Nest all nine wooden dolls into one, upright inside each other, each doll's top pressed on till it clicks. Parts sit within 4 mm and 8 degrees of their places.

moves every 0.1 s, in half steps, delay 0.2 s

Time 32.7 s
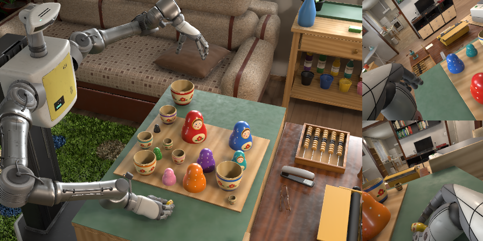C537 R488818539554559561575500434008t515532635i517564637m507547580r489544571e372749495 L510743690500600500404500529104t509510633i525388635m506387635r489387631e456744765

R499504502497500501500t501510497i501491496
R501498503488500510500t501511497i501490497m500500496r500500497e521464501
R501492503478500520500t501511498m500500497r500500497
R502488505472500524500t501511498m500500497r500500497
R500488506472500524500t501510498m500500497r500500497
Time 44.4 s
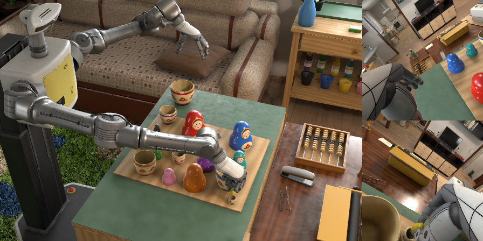C537 R548800542500600500589500455003t516536634i518564636m507548568r489546560e438737549 L510743690500600500404500529104t509510633i525388635m506387635r489387631e456744765

R492514499497500497500
R492526499496500494500
R492530499
R494528498
R496526501
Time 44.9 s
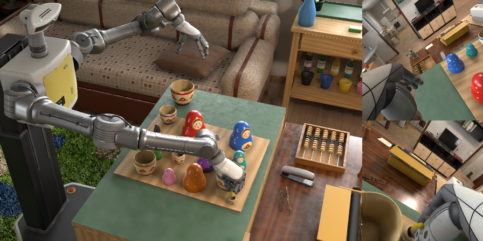C537 R547803542502600498589498455003t516536634i518564636m507548568r489546560e438737547 L510743690500600500404500529104t509510633i525388635m506387635r489387631e456744765

R496524501t502507498i501493498r500501500
R496516501t500502499i500497499
R496508499t500499500i500501500r500499500
Rr500499500
R494504500i500501500
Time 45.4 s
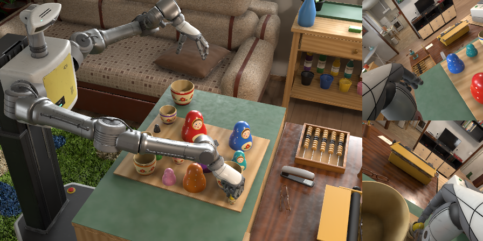C537 R547809542502600498589497455004t516536634i518564636m507548568r489546560e438741548 L510743690500600500404500529104t509510633i525388635m506387635r489387631e456744765

Rt500499500i500501500
Rt500497500i500503500
Rt499494500i499508500m500500502r500499503
Ri498509500m500497505r500499506
Rt499498500i498508499m500499507r500499508
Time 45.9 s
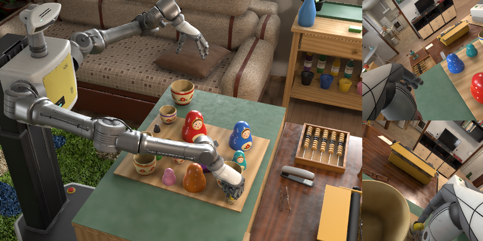C537 R547809542503600498589497455007t516533634i518566636m507548568r489545560e438741548 L510743690500600500404500529104t509510633i525388635m506387635r489387631e456744765

Rr500499506
Ri499500500m500500503r500499504
Ri500497500m500500502r500500503
Rm500501504
Ri501497500
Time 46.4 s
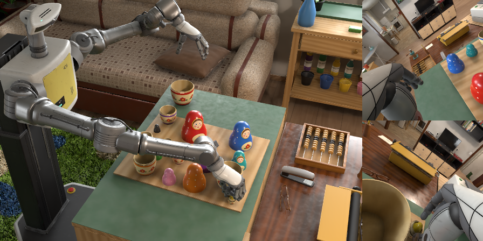C537 R547810542502600498589497455016t515529634i515576635m507546576r489543569e438741548 L510743690500600500404500529104t509510633i525388635m506387635r489387631e456744765

Rm500500502
R496494499m499500501
R496476499
R492454504m500500501
R482434519
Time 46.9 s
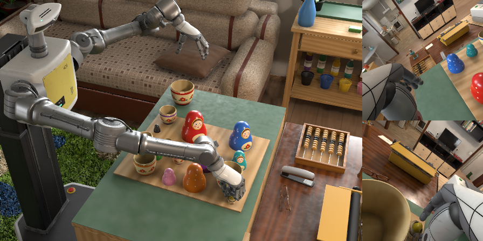C537 R547809542502600498589497455014t515529634i517572635m507547579r489544571e438741548 L510743690500600500404500529104t509510633i525388635m506387635r489387631e456744765

R469428538t500499500i500501500
R455438560
R440458578
R435474587501500503500t500499500
R433486591
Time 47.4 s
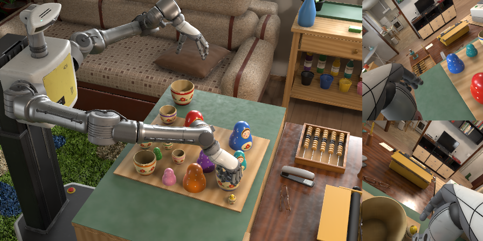C537 R543794549503600498589496455015t515529634i517573635m507547580r489544571e434727542 L510743690500600500404500529104t509510633i525388635m506387635r489387631e456744765

R433494591t500499500
R433498591t500499500i500501500
R433502593e504462525
R433504593501500504500t500499500i500502500
R433504593i499501500
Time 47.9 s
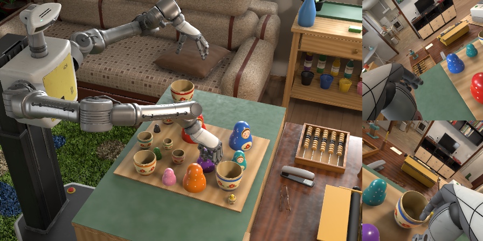C537 R526790572503600498589497455016t515527634i517573635m507547580r489544571e431713540 L510743690500600500404500529104t509510633i525388635m506387635r489387631e456744765

R433506593501500503500t500499500i499501500
R435506593
R435504592501500503500t500499500i500501500
R435504592t500499500
R433504591t500499500i500501500
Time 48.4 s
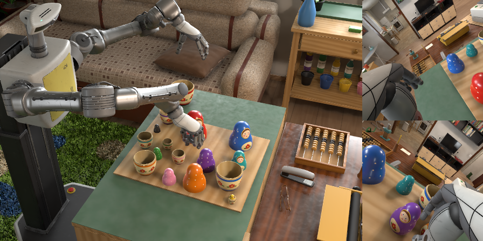C537 R510791596502600499589498455018t515526634i516575635m507547580r489544571e433706548 L510743690500600500404500529104t509510633i525388635m506387635r489387631e456744765

R433504591t500499500i500501500
R435504592
R435508592501500503500
R433508591
R434512589
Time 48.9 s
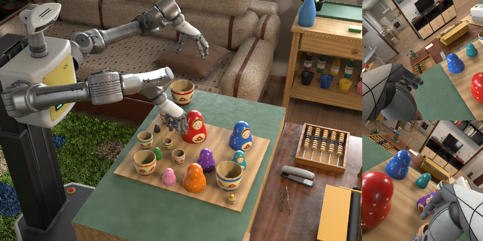C537 R494792620501600499589498455020t514525634i516576635m507547580r489544571e437702562 L510743690500600500404500529104t509510633i525388635m506387635r489387631e456744765

R435518587
R440528585
R445536576e511514576
R460540552
R477538528
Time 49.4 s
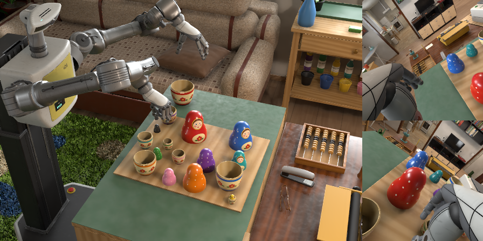C537 R478795644500600499589499455020t514525634i516576635m507547580r489544571e441704581 L510743690500600500404500529104t509510633i525388635m506387635r489387631e456744765

R490524509502500501500
R496510501
hold
hold
R498512499
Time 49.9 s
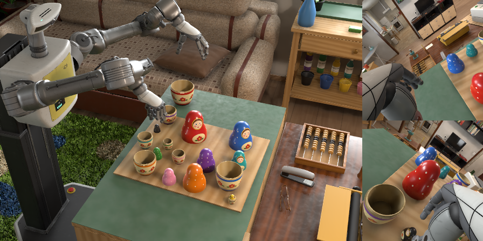C537 R472803651500600500589500454020t514525634i516576635m507547580r489544571e443707590 L510743690500600500404500529104t509510633i525388635m506387635r489387631e457744764

R499524497
R499536497
R499538497
R497534497
R496526499t500502500i500499500
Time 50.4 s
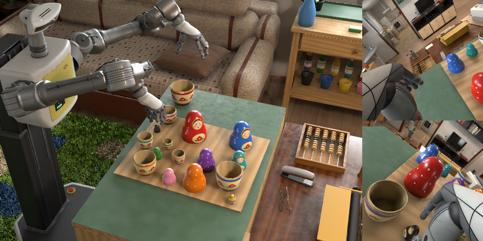C537 R472807651500600500589500455020t514525634i516576635m507547580r489544571e444710591 L510743690500600500404500529104t509510633i525388635m506387635r489387631e456744765

R496516499t501505500i500495500
R498508499
R499506497t501504500i500495500
Rt501504500i500495500
Ri500495500
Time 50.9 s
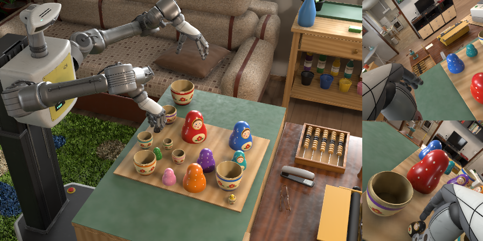C537 R472813651500600500589500455014t515529634i517573635m507547580r489544571e445714592 L510743690500600500404500529104t509510633i525388635m506387635r489387631e456744765

Rt500503500i500495500
Rt500501499i500498499
Rt500504499i500496499m500500498r500500498
Rt500504499m500500497r500500497
Rt500505499i500496499m500500496r500500497
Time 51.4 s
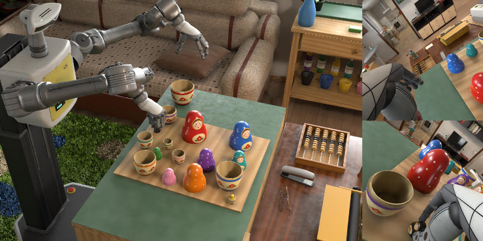C537 R472813651500600500589500455009t515532634i516568636m507547580r489544571e445714592 L510743690500600500404500529104t509510633i525388635m506387635r489387631e456744765

Rt500505499i501496499m500500497r500500497
R499502497t500505499m500500497r500501497
Rt500505499
hold
hold
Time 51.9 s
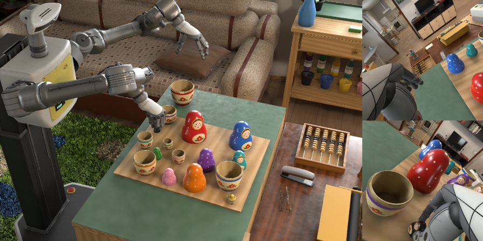C537 R472813651500600500589500455009t516532634i517568636m507547576r489544567e445715592 L510743690500600500404500529104t509510633i525388635m506387635r489387631e456744765

R501478492
R508456484
R525446460
R539448438
R552456421
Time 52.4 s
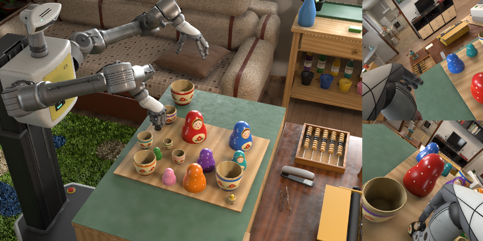C537 R474807649500600500589500455008t516533634i517568636m507547574r489545566e444711590 L510743690500600500404500529104t509510633i525388635m506387635r489387631e456744765

R557464412
R560472411
R560476411
R558478410
R558480408
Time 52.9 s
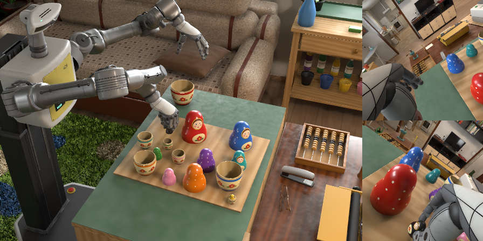C537 R489797628500600500589500455008t516533634i517568636m507547574r489545566e440704570 L510743690500600500404500529104t509510633i525388635m506387635r489387631e456744765

R558482410
R558482410
R560482411
R560482409
R560482409
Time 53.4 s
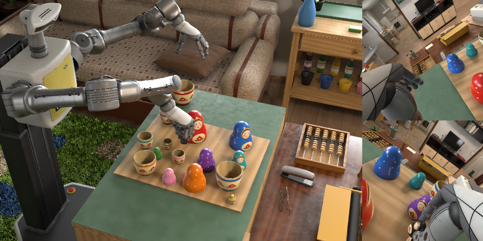C537 R505792605500600500589500455008t516533634i517568636m507547574r489545566e435705554 L510743690500600500404500529104t509510633i525388635m506387635r489387631e456744765

R558482408
R558482410
R558482410
R560482411
R560486411
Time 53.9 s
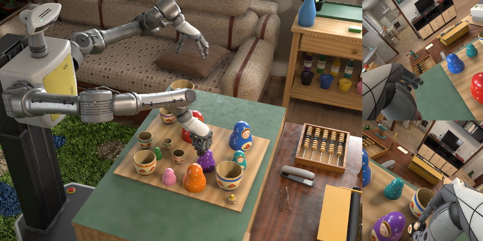C537 R521787581499600500589501455008t516533634i517568636m507547574r489545566e431708544 L510743690500600500404500529104t509510633i525388635m506387635r489387631e456744765

R558490408
R558496408
R558506408
R558520415
R550542425
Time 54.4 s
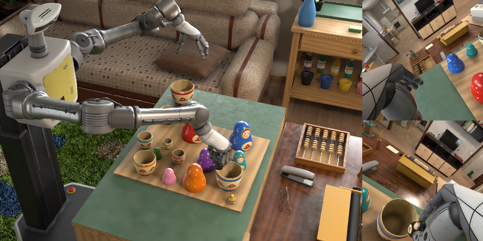C537 R537784558499600500589501455008t516533634i517568636m507547574r489545566e432717541 L510743690500600500404500529104t509510633i525388635m506387635r489387631e456744765

R541560440
R524566464
R508558484
R499534497
hold
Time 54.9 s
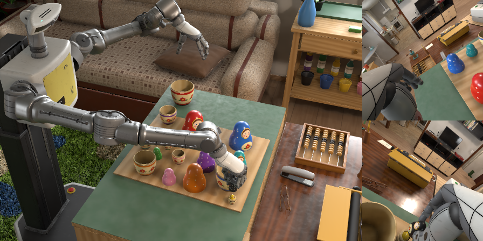C537 R548796542499600500589501455008t516533634i517568636m507547574r489545566e438733548 L511743690500600500404500529104t509510633i525388635m506387635r489387631e456744765

R495502502
hold
hold
hold
R493500502
hold
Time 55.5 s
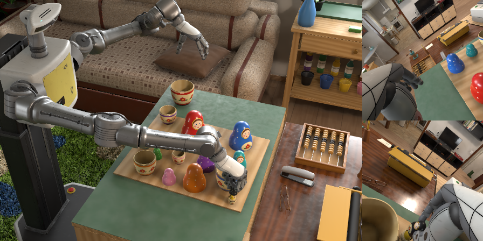C537 R548799542500600500589500455008t516533634i517568636m507547574r489545566e439736549 L510743690500600500404500529104t509510633i525388635m506387635r489387631e456744765

hold
hold
R494512500
R492522499501498496500
R492528497
R493524495499500497500
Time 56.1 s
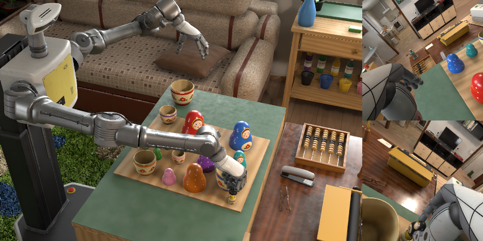C537 R548799542500600500589500455008t516533634i517568636m507547574r489545566e438736549 L510743690500600500404500529104t509510633i525388635m506387635r489387631e456744765

R494524500
R496524501
R496516501
hold
hold
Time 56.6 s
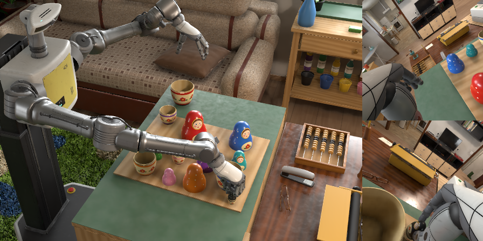C537 R547806542502600500589498455008t516533634i517568636m507547574r489545566e438740547 L510743690500600500404500529104t509510633i525388635m506387635r489387631e456744765

hold
R496502499t501509498i501491497m500500499
R496504499t502516496i502484495m500501498r500500499
Rt502521493i503480492m500500497r500501497
R496506501t502521493i503480493m500500497
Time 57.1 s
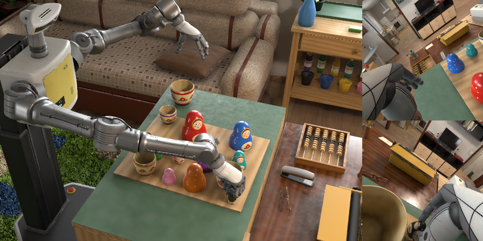C537 R547807542502600500589498455008t516533634i517567635m507547574r489545566e438740548 L510743690500600500404500529104t509510633i525388635m506387635r489387631e456744765

R496514501t502521493m500500497r500501497
R494520500t502521493m500500497r500501497
R494522500t502520493m500501498
R496518499t502520493m500501498
R496500499t502520494
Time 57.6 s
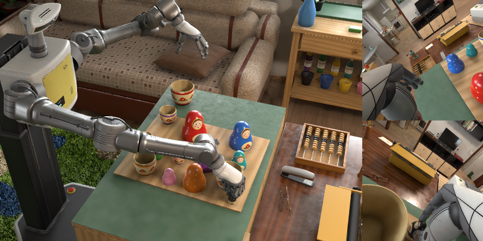C537 R547807542502600500589498455007t516534634i517566635m507548570r489546561e438741548 L510743690500600500404500529104t509510633i525388635m506387635r489387631e456744765

R496480499t502520494
R496462499t502520493
R496452501t502520493i504479492
R492466499t502520493
Rt502520493
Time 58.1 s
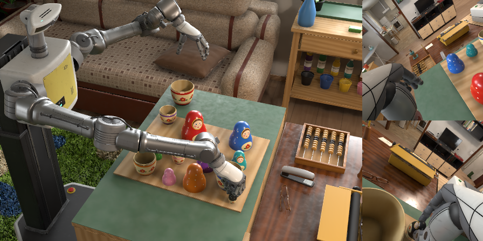C537 R548804542502600500589498455007t516535634i517567635m507549568r489547560e438738547 L511743690500600500404500529104t509510633i525388635m506387635r489387631e456744765

R496500501502500501500t502520493
Rt502520493
R496502499t502520493
Rt502520493
Rt502520493
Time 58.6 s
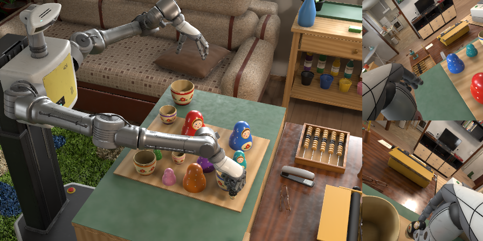C537 R548800542501600500589499455007t516535634i518567635m507549568r489547560e438736547 L510743690500600500404500529104t509510633i525388635m506387635r489387631e456744765

Rt502520493
Rt502520493
R496488501t502516495i502482494
R493468502t501514496i501485495
R485442512t501512497i501486496
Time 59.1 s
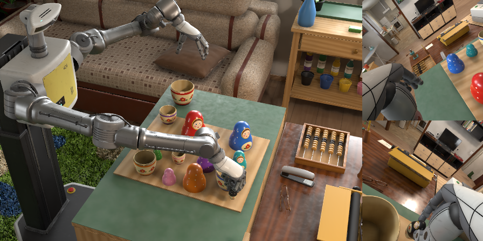C537 R547800542501600500589499455007t516535634i518567635m507549568r489547560e438736547 L510743690500600500404500529104t509510633i525388635m506387635r489387631e456744765

R473424527t501511497i501487496
R458422546t501511497i502489497
R443438564t501510497
R434462578t501510497e478428486
R429482585t501509497i501490497e481440493
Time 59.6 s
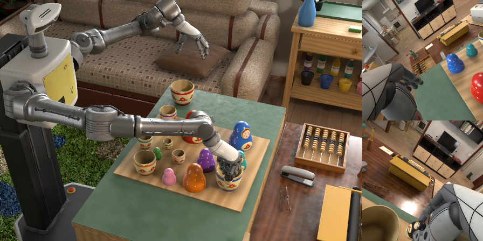C537 R542784549502600500589498455008t516534634i517567636m507548568r489547560e434724541 L510743690500600500404500529104t509510633i525388635m506387635r489387631e456744765

R428498587e489452502
R428510587t501509498e494466506
R428516587501500504500t501509498i501491497
R428518587t501509498
R428520589
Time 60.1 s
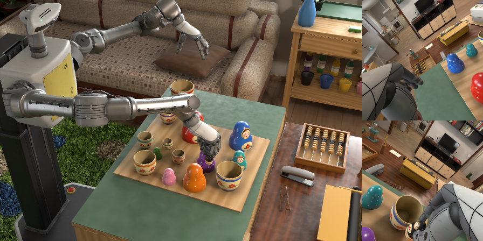C537 R525781571502600500589498455008t516533634i517567635m507548568r489547560e428708538 L510743690500600500404500529104t509510633i525388635m506387635r489387631e456744765

R428522589
R428522589
R428522587
R428522587
R429522585
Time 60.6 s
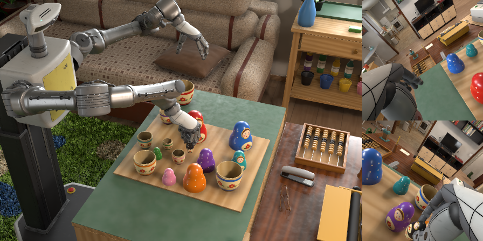C537 R507786594501600500589499455008t516533634i517567635m507549568r489547560e429702544 L510743690500600500404500529104t509510633i525388635m506387635r489387631e456744765

R432522584
R432522582e521492559
R441520570499500502500
R453518553
R471514532
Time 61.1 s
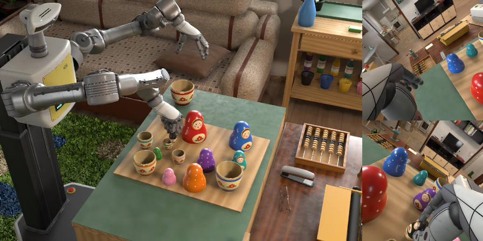C537 R490791616501600500589499455008t516533634i517567635m507549568r489547560e434700556 L510743690500600500404500529104t509510633i525388635m506387635r489387631e456744765

R487508512
hold
hold
hold
hold
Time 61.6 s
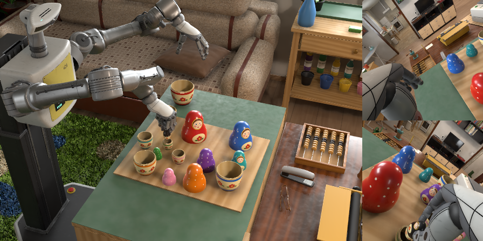C537 R485794622500600500589500455008t516533634i517567635m507549568r489547560e437700563 L510743690500600500404500529104t509510633i525388635m506387635r489387631e456744765

hold
R499500497
hold
R499500497
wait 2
R498516499
R497530501
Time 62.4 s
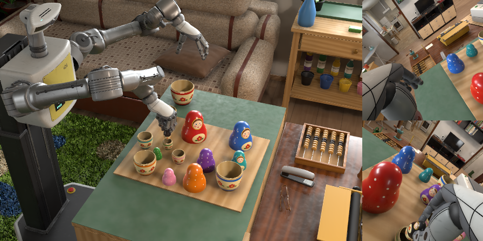C537 R485793622500600500589500455008t516533634i517567635m507549568r489547560e437700562 L510743690500600500404500529104t509510633i525388635m506387635r489387631e456744765

R497538501499500497500
R498536499
R498532499
R496526499
R496524499
